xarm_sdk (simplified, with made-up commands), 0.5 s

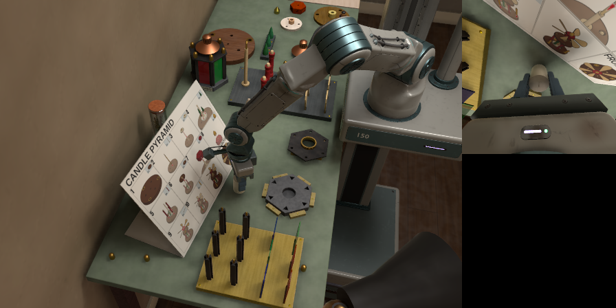R 339 -392 52, 0 0 -100, -87 -50 0, 36. Base. Camera 1154 -212 1145, -63 -16 -76, -24 97 0
arm.set_servo_cartesian([338.8, -392.0, 51.9, -180.0, 0.2, -60.1])
arm.set_gripper_position(278)
base.move(0.0, 0.0, 0.0)

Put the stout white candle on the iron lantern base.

arm.set_servo_cartesian([329.5, -322.4, 82.9, -180.4, 0.0, -52.8])
arm.set_gripper_position(246)
